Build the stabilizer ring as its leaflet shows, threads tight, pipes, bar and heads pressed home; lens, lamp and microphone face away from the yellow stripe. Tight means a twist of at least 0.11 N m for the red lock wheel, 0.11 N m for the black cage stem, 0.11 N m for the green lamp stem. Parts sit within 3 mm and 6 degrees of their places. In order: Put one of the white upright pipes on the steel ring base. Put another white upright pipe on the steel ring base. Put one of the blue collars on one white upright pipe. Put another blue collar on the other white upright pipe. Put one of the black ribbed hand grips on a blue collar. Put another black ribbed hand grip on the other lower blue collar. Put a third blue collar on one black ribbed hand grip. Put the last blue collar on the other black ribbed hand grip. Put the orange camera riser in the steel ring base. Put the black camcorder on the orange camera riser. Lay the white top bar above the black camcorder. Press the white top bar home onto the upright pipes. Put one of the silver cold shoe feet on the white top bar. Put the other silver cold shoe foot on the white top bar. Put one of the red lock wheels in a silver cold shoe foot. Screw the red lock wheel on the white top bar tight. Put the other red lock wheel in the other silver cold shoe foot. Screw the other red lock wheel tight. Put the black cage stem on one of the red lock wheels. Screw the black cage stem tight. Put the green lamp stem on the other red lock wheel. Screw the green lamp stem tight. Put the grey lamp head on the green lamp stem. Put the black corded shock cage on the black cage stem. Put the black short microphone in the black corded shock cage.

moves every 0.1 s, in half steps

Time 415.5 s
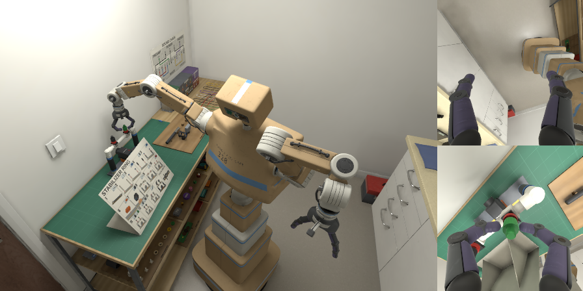C541 R361738565500600500590499543029t500477630i500523631e420653543 L579696361500600500428500569126t500575646i500426647e545629403

R502496501498382501500
R504496501500382500500
R504496499500382500500
R504496499498390501500t500506500i500495499
R504498501498430501500
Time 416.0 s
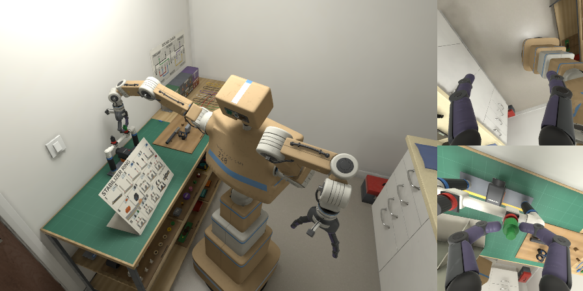C541 R360738565500600500501500600025t500479630i500521631e418656543 L579696361500600500428500569126t500575646i500426647e545629403

R504498501498472501500i500495500
Ri500495500
Rt500498499i500498499
Rt500500498i500495497
Rt500503498i500492496
Rt500504498i500492496
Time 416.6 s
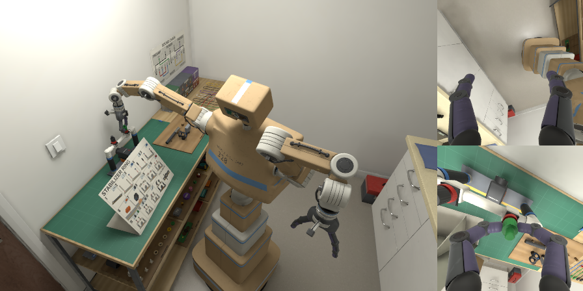C541 R361738565500600500496500600020t500481629i500517630e418657543 L579696361500600500428500569126t500575646i500426647e545629403

Rt500505498i500491496
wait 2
R504496499500546500500
R504496499500594500500
R504496499502618499500
R504496499502616499500
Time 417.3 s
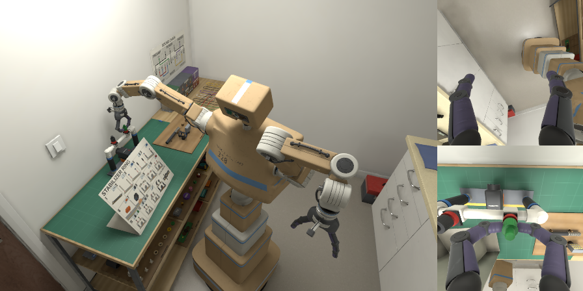C541 R361738565500600500546500589018t500482629i500517630e419655543 L580696361500600500428500569126t500575646i500426647e546629403

R503496497502618499500
R503496497501620502500
R502494499501618502500
R502494499500620500500
R501496498502618499500
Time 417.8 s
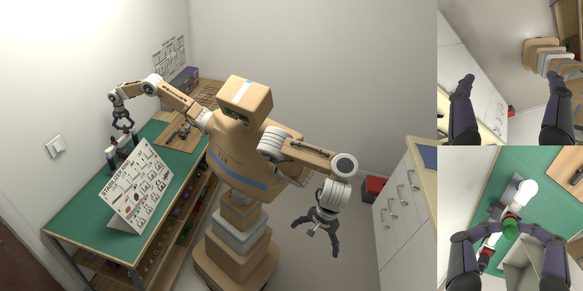C541 R361738565500600499600500505018t500482629i500517630e420653545 L580696361500600500428500569126t500575646i500426647e545629403

R501496498502618499500
R501496498500618500500
R502496499500620500500
R502496499500620500500
R502496499500618500500
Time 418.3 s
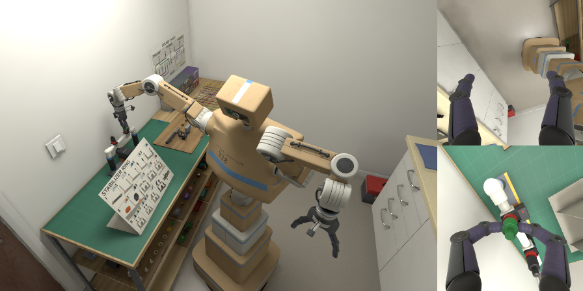C541 R361738565500600500554500416018t500482629i500517630e421654547 L580696361500600500428500569126t500575646i500426647e545629403

R502496499500618500500e492510500
R502496499499618498500
R502496499499618498500
R502496499500618500500
R502496499502616499500
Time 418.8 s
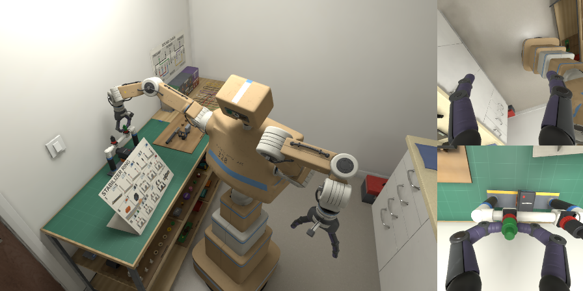C541 R361738565500600500454500411018t500481629i500516630e419657549 L579696361500600500428500569126t500575646i500426647e545629403

R502496499500618500500
R502496499500618500500
R504496499500618500500
R504496499500618500500
R504496499500618500500
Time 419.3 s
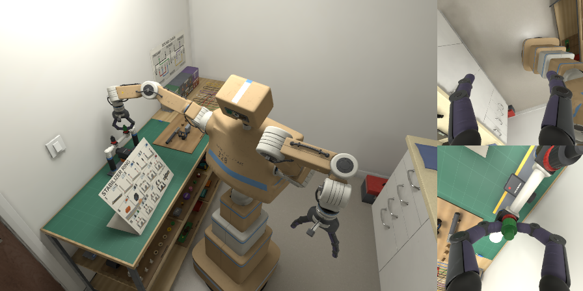C541 R360738565500600500401500485018t500481629i500516630e417662548 L579696361500600500428500569126t500575646i500426647e545629403

R504496499500618500500
R504496499500620500500
R504496499500618500500
R504496499500612500500
R504496499500572500500
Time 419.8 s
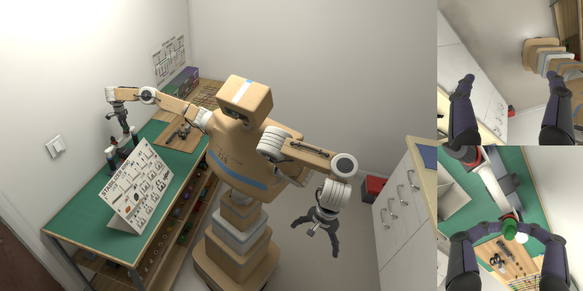C541 R360738565500600500444500583018t500481629i500516630e414668544 L579696361500600500428500569126t500575646i500426647e545629403

R503496497498530501500
hold
hold
Rt500504499i500494498
Rt500501499i500498499
Rt500499500i500501500
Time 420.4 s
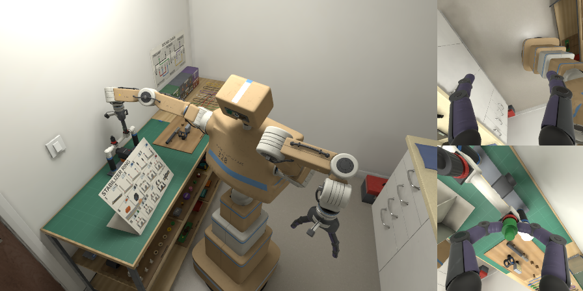C541 R360738565500600500456500590019t500481629i500517630e413669544 L580696361500600500428500569126t500575646i500426647e545629403

Rt500496500i500503500
Rt500496500i500503499
hold
R506496500
Ri500502500
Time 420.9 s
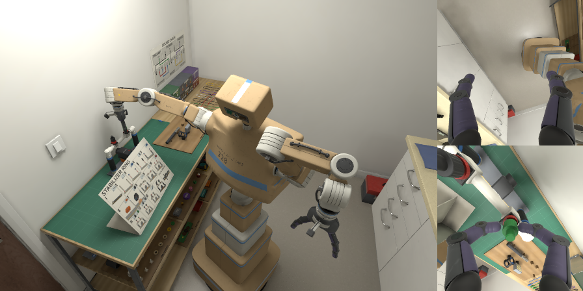C541 R360738565500600500456500590027t500477629i500520630e413669544 L579696361500600500428500569126t500575646i500426647e545629403

R506496500500492500500t500500501i500502501
R504498501500454500500
R504496499500412500500
R504496501501388502500
R504496501501382502500
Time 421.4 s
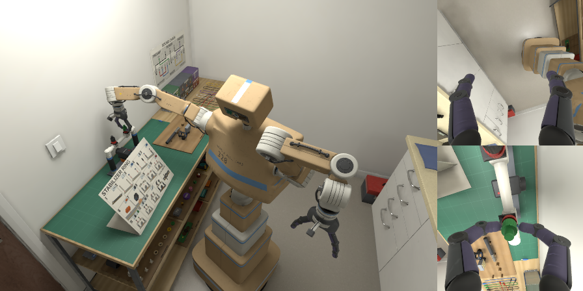C541 R360738565500600500411500546028t500477630i500522630e415666546 L579696361500600500428500569126t500575646i500426647e545629403

R506496500501384502500
R506496498500386500500
R504496499500384500500
R504496499500384500500
R504496501501384502500
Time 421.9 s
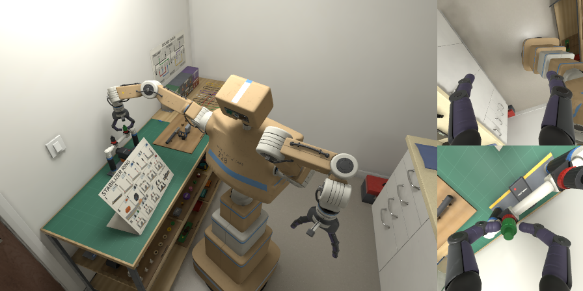C541 R361738565501600500415500447028t500477630i500522630e418660548 L579696361500600500428500569126t500575646i500426647e545629403

R504496501501384502500
R504496501500382500500
R504496499500384500500
R504496499500384500500
R504496501499382502500
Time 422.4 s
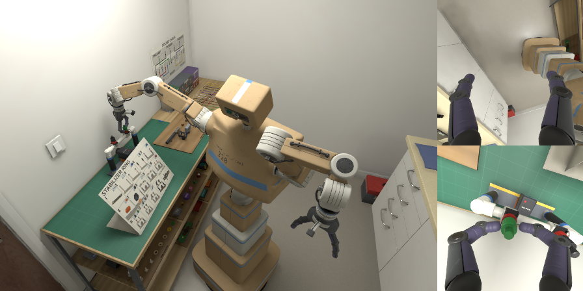C541 R361739565501600500504500400028t500477630i500522630e420656548 L579696361500600500428500569126t500575646i500426647e545629403

R504496501499384502500
R502496501501382502500
R502496499500382500500
R504496499500382500500
R504496501500384500500
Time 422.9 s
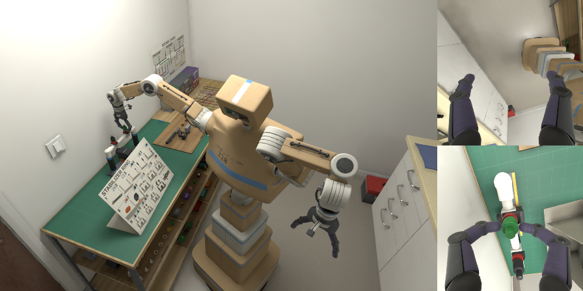C541 R360738565500600500583500445028t500477630i500522630e420653546 L579696361500600500428500569126t500575646i500426647e545629403

R504496501501384502500
R502496501499384502500
R504496499498384501500
R504496501500384500500
R502496501500382500500
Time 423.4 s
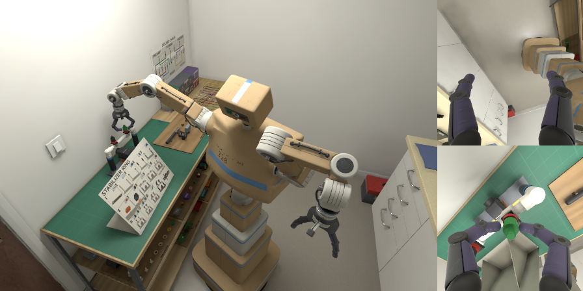C541 R361738565500600500590500544028t500477630i500522630e420653544 L579696361500600500428500569126t500575646i500426647e545629403

R502496501498384501500
R504496499498384501500
R504496501498382501500
R504496501500388500500t500505500i500495500
R504498501500430500500
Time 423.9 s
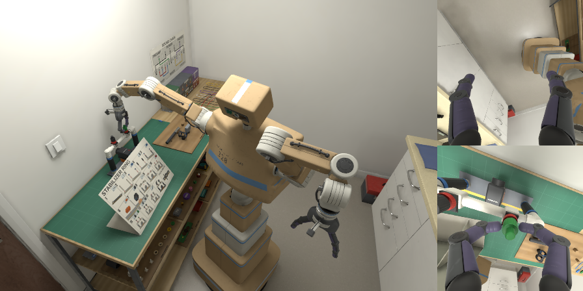C541 R361738565500600501501499600024t500479630i500520631e418656543 L579696361500600500428500569126t500575646i500426647e545629403

Rt500505500i500495500
R504496499498496501500t500499500i500499500
Rt500501498i500495497
Rt500504497i500490495
Rt500507496i500488494
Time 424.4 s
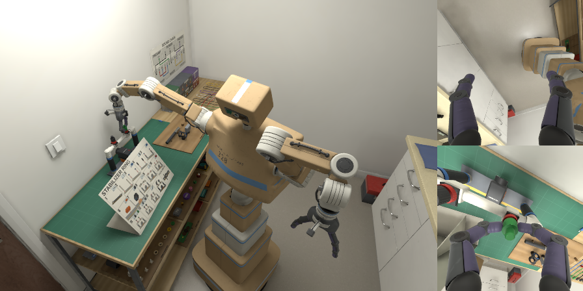C541 R361738565500600500496500600021t500481629i500518630e417657543 L579696361500600500428500569126t500575646i500426647e545629403

hold
Rt500507497i500488495
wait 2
R504496499500546500500
R504496499500594500500
R504496499501616502500
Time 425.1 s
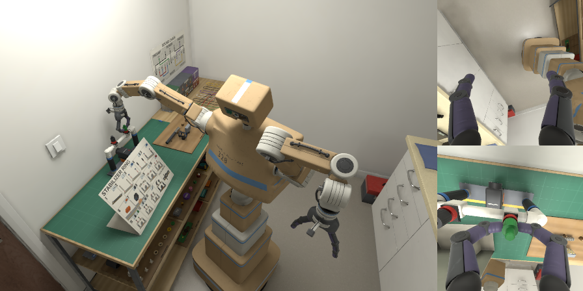C541 R360739565500600500527500596019t500482629i500518630e418656543 L579696361500600500428500569126t500575646i500426647e545629403

R504496499502618501500
R504496499502618499500
R503496497500618500500
R503496497500618500500
R503496497500618500500
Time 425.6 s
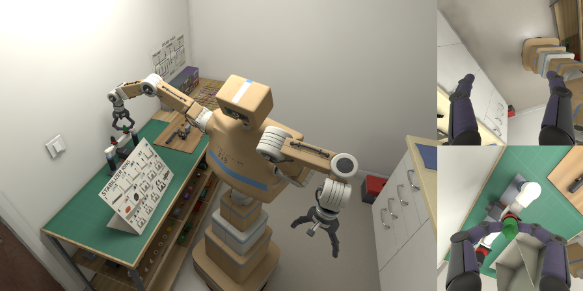C541 R361739565500600500599500515019t500482629i500518630e420653545 L580696361500600500428500569126t500575646i500426647e545629403

R501496498500620500500
R501496498502620499500
R502496499502620499500
R502496499500620500500
R502496499500620500500
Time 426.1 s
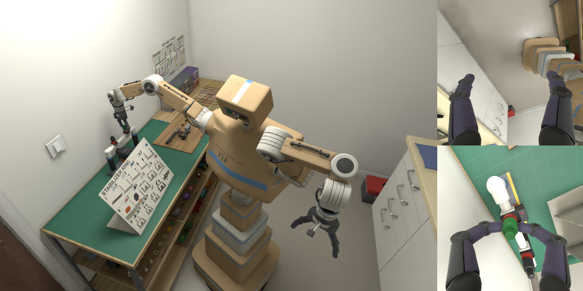C541 R361739565500600500569500428019t500482629i500517630e421654547 L580696361500600500428500569126t500575646i500426647e545629403

R502496499500618500500
R502496499500618500500
R502496499500618500500e494512500
R502496499500620500500
R504496499499620498500
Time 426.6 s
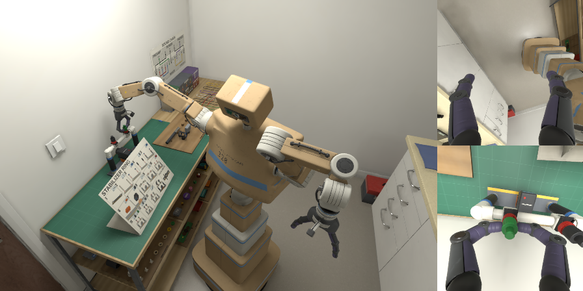C541 R360739565499600500473500404019t500481629i500517630e420656548 L580696361500600500428500569126t500575646i500426647e545629403

R504496499499620498500
R504496499500620500500
R504496499500618500500
R504496499500622500500
R504498499499620498500
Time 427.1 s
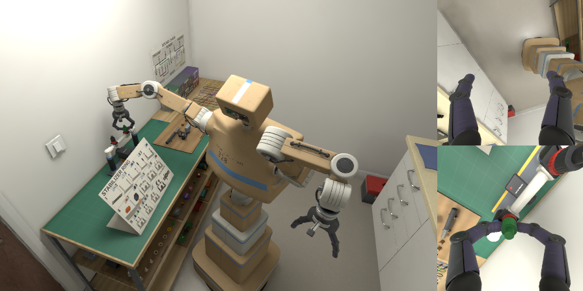C541 R360739565500600500401500486018t500481630i500516630e417661548 L580696361500600500428500569126t500575646i500426647e545629403

R504496499499610498500
R504496499500574500500
R503498497500530500500
hold
hold
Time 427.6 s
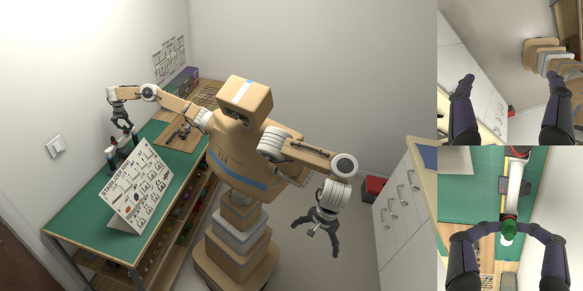C541 R360739565500600500404500528019t500480630i500516630e416665547 L580696361500600500428500569126t500575646i500426647e545629403

hold
R504496501500524500500
R504496501500544500500
R506498500500536500500t500507497i500492496
R507498502t500508497i500491495
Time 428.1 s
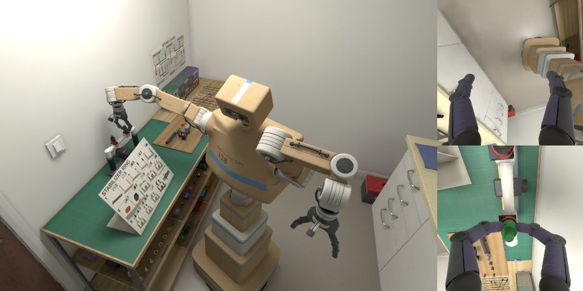C541 R360739564500600500411500546018t500481630i500516630e415666546 L579696361500600500428500569126t500575646i500426647e545629403

Ri500490495
hold
Rt500507496
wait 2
Rt500504498i500495497
Rt500500501i500499500
Rt500498500i500502500
Rt500495500i500504500
Rt500493500i500507500
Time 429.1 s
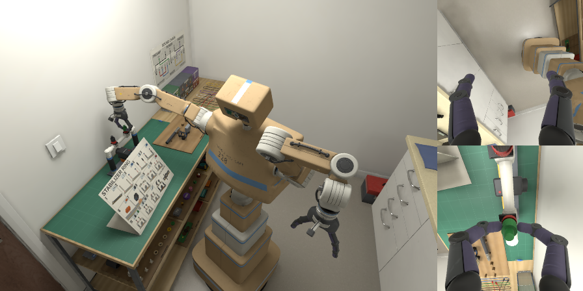C541 R360739565500600500412500548024t500478630i500519630e415666546 L579696361500600500428500569126t500575646i500426647e545629403

Rt500494500i500507500
Rt500498500i500504500
hold
R504484499
R504464501t500501500
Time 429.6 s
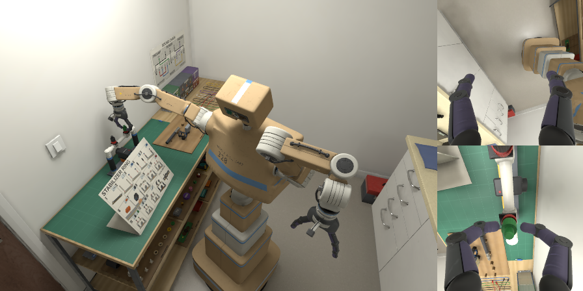C541 R360737565500600500412500548033t500475630i500524630e415666546 L579696361500600500428500569126t500575646i500426647e545629403

R519444510500484500500t500498500i500503500
R544434526500456500500e539434531
R569454544500432500500e563424568
R582494553500422500500e573450589
R584526554502418499500e571478589
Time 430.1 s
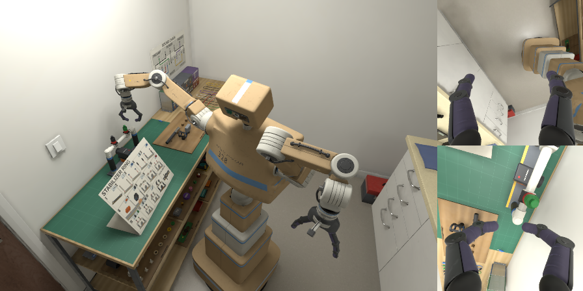C541 R374729574499600499400499501037t500473630i500527630e427652558 L580696361500600500428500569126t500575646i500426647e545629403

R587542558502408499500e574490584
R597548564501398498500e580492576
R602550566501394498500e578490562
R604548566500394500500e572488545
R604550568500392500500
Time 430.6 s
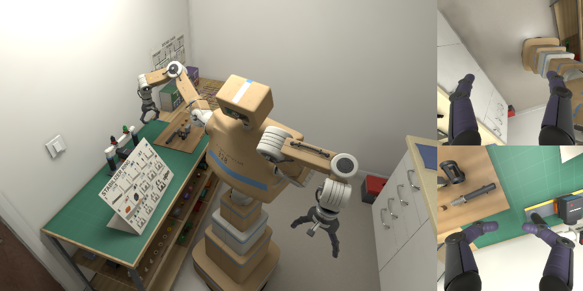C541 R398742591499600499438499422038t500473630i500527630e447649577 L580696361500600500428500569126t500575646i500426647e545629403

R603550568502392499500
R603550568502392499500
R603548568500394500500
R603548568500394500500
R603548568502390499500
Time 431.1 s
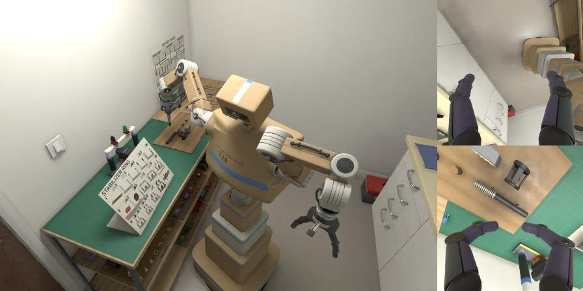C541 R421754607500600499519499402038t500473630i500527630e460648582 L580696361500600500428500569126t500575646i500426647e545629403

R603548568502390499500
R600546567502394501500
R595544562501402502500
R580538554502416499500
R553534536502446499500e509530518
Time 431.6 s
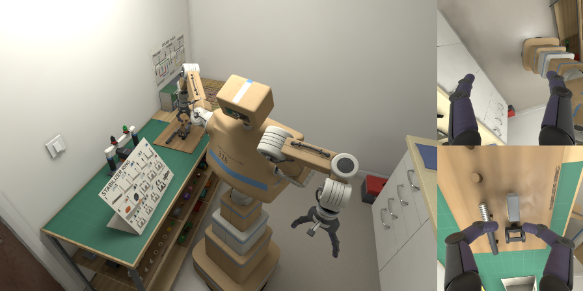C541 R446768624500600499591499459038t500473630i500527630e463654587 L580696362500600500428500569126t500575646i500426647e545629403

R527530518502474499500e508528516
R509518504502492499500e502516508
hold
hold
hold
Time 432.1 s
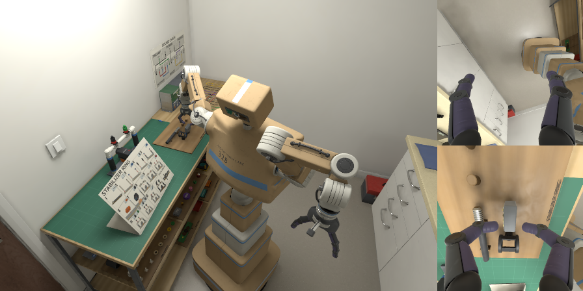C541 R448771626500600500593500464038t500473630i500527630e464658589 L580696361500600500428500569126t500575646i500426647e545629403

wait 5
R500498500
hold
hold
hold
R504512499500498500500
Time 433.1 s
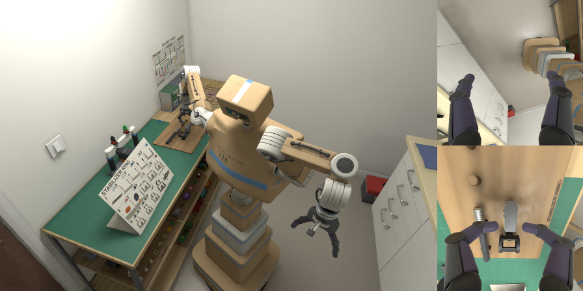C541 R447772626500600500593500464038t500473630i500527630e464658589 L580696361500600500428500569126t500575646i500426647e545629403

R506526500
R504536501
R502538499
R502530499
R502518499
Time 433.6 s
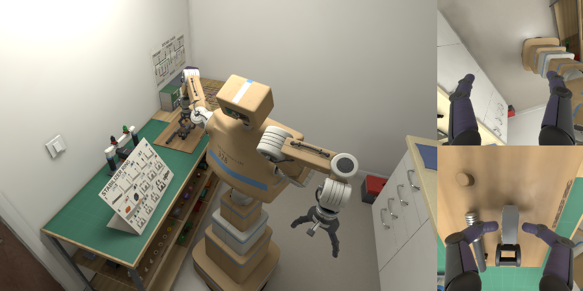C541 R448780626501600500594499465038t500473630i500527630e463665591 L580696362500600500428500569126t500575646i500426647e545629403

R502506499501498502500
hold
R502498499500500500500
Rt500506500i500495500
hold
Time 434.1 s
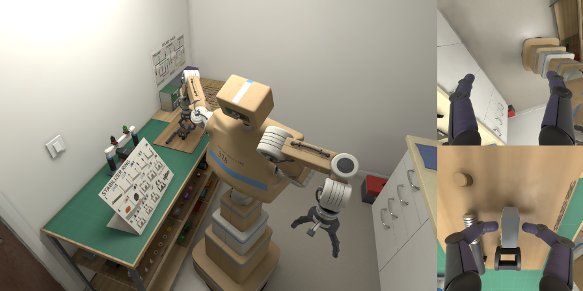C541 R448782626500600500594500466036t500474630i500527630e463666592 L580696361500600500428500569126t500575646i500426647e545629403

hold
Ri500495500
Rt500501500i500495500
Rt500501500i500495500
Rt500503500i500495500
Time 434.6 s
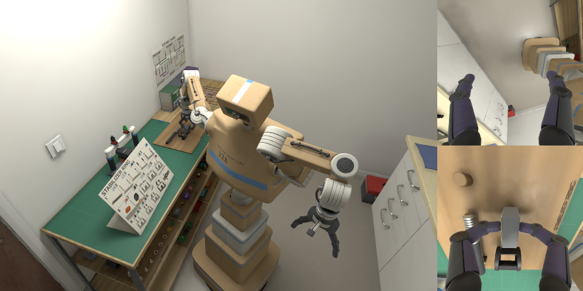C541 R448782626500600500594500466023t500479630i500519630e463666592 L580696361500600500428500569126t500575646i500426647e545629403

Rt500503500i500500501
Rt500503498i500494497
Rt500506496i500487493
Rt500509494i500482489
Ri500483491
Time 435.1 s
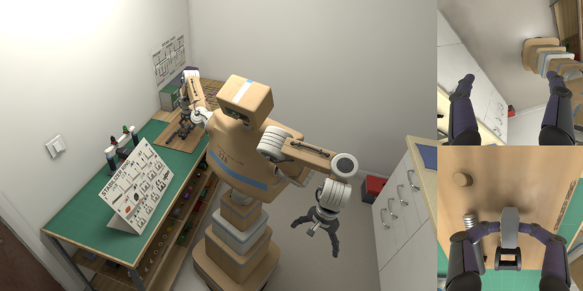C541 R448782626500600500594500466019t500481629i500517630e463666592 L580696362500600500428500569126t500575646i500426647e545629403

Rt500511495i500483491
hold
hold
R502482499
R501464498
R497436495
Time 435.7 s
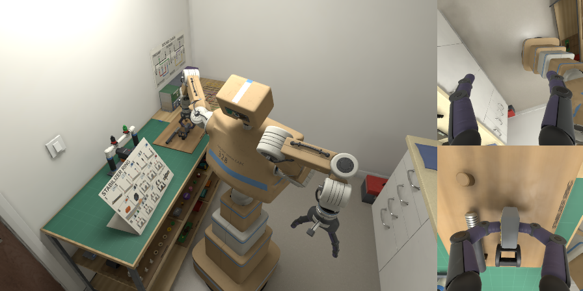C541 R448779626500600500594500466019t500481630i500517630e463664591 L580696362500600500428500569126t500575646i500426647e545629403

R484414486
R458408467
R431418450
R414432440
R409438435498502501500
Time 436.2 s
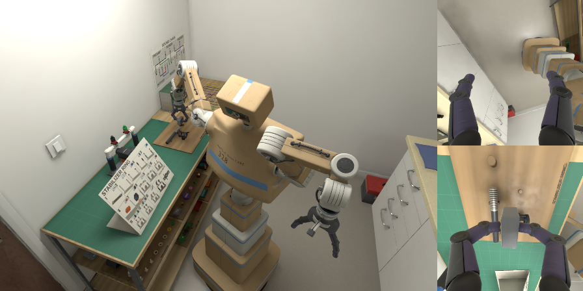C541 R434758617500600501594500466019t500481630i500517630e459647581 L580696361500600500428500569126t500575646i500426647e545629403

R408440433
R408440433
R410440432
R411440434
R409440435
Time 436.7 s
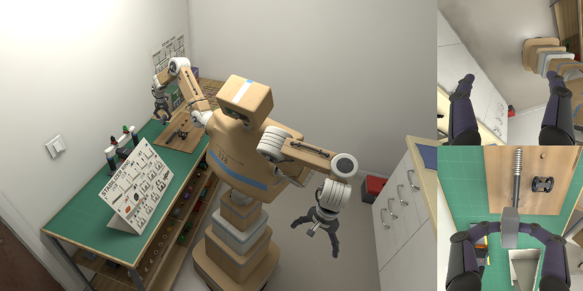C541 R410744599500600500594500465019t500481630i500517630e451639570 L579696361500600500428500569126t500575646i500426647e545629403

R409442435
R411442434
R409440435500502500500
R411442436
R409440435
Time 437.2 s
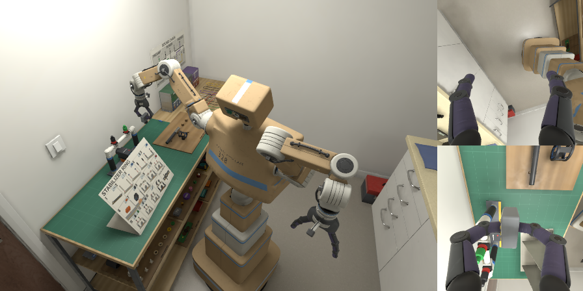C541 R388731584501600501593499464019t500481630i500517630e439638558 L579696361500600500428500569126t500575646i500426647e545629403

R408440433
R413442436
R421448442
R436458453
R459482471
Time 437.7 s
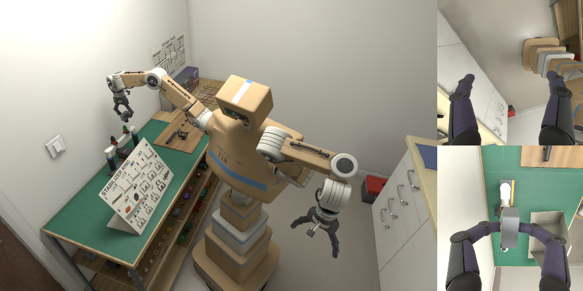C541 R364716566501600501593499464019t500481630i500517630e425645544 L579696361500600500428500569126t500575646i500426647e545629403

R482504486
hold
hold
R504498501498502501500
hold
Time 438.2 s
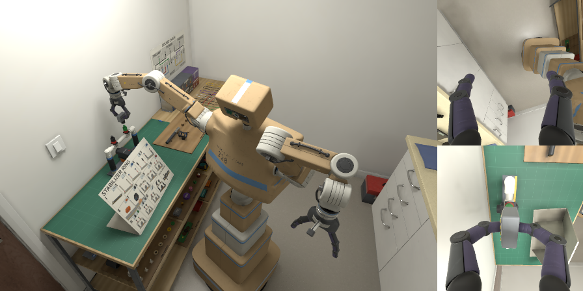C541 R361717565501600500593500464019t500481630i500517630e423647543 L580696361500600500428500569126t500575646i500426647e545629403

hold
hold
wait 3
R504494501
R506494500
hold
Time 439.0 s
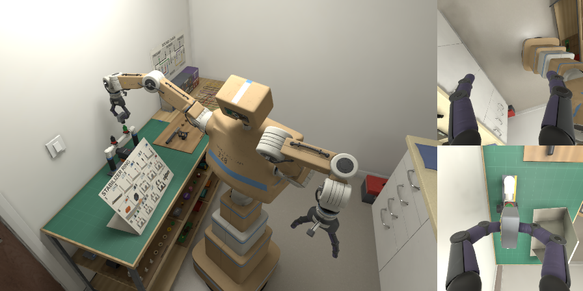C541 R361717565501600499593499463019t500481630i500517630e423647544 L579696361500600500428500569126t500575646i500426647e545629403

hold
hold
R504506501
R504516501502500501500
R504520501
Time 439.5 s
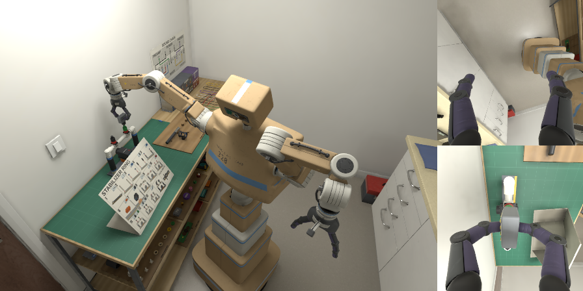C541 R361720565500600500593500463019t500481630i500517630e424647544 L579696361500600500428500569126t500575646i500426647e545629403

R504516501
R504514501
R504510499
R504512499
R504516501
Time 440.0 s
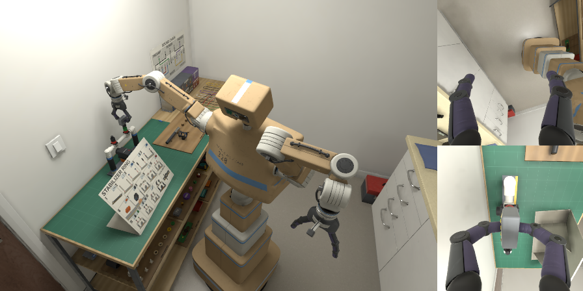C541 R361724565500600501593500463019t500481629i500517630e423648545 L580696361500600500428500569126t500575646i500426647e545629403

R504520501
R504520501
R504522501
R504524501
R504520501
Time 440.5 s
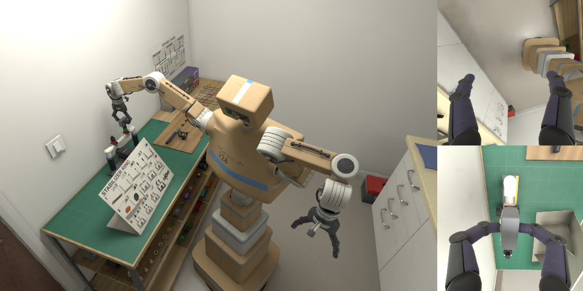C541 R361726565499600501593501463019t500481628i500517629e423649545 L580696361500600500428500569126t500575646i500426647e545629403

hold
R504508501
R504502501
R504496501
R504492501
R506492500
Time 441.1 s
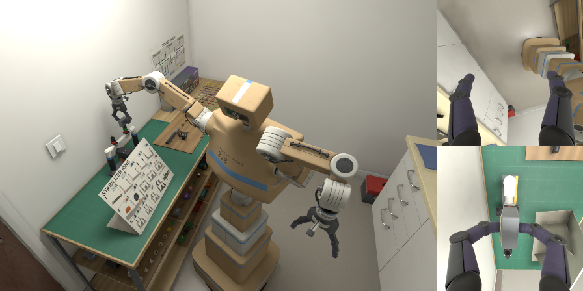C541 R361726565500600500593500463019t500481629i500517629e423649545 L579696361500600500428500569126t500575646i500426647e545629403

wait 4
R504494501
R504492501
hold
hold
hold
Rt500506497i500491495
Rt500500499i500499500
